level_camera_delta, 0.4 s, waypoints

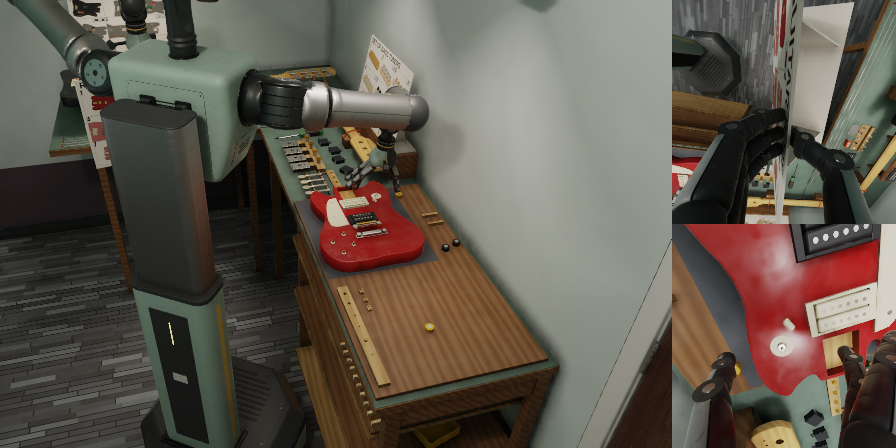R 161 1028 1640, -10 99 -2, -99 -11 -10, 122, tips 0 -68 148, 23 103 129, 0 71 148, -23 101 131. L -600 721 1793, -3 100 7, -42 -8 91, 0, tips 0 9 144, 23 -6 146, 0 -6 146, -23 -6 145. Base. Camera 1122, 1 59 81, 100 -2 0

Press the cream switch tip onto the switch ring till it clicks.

R500497499500503500505t500496497i500499501m500500498r500502498 L500499500500500500500t500478487i500513494m500513493r500515492 B500500500
